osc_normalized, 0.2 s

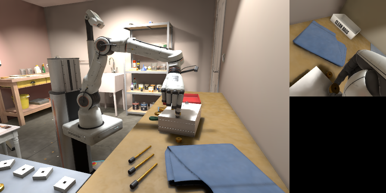R 645 77 113, -1 0 -100, 38 -93 0, 9, tips 21 45 176, 22 89 178, 9 62 98, -14 57 88, -30 56 79. Base. Camera 931 -649 385, -54 81 -24, 84 55 -2

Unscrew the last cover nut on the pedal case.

[0.000, -0.004, 0.004, -0.007, 0.008, 0.548, 1.00, 0.006, 0.014, -0.001, 0.005, -0.013, -0.002, 0.001, 0.002, -0.012, 0.000, 0.006, -0.014, -0.006, 0.005, -0.007, 0.000, 0.000, 0.000]
